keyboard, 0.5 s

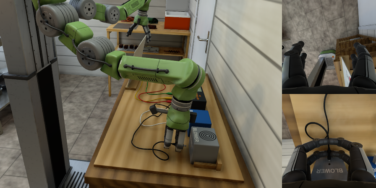R 116 494 630, -9 100 2, 11 -1 99, 0, tips 18 -5 130, 18 4 130, -18 10 129, -18 -11 130. L -3 367 1618, -12 98 15, 91 17 -37, 126, tips 18 74 147, 18 -74 147, -18 -74 147, -18 74 147. Base. Camera 535, 1 44 90, 100 -3 0

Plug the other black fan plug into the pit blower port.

R> d9 f2 s2 l2
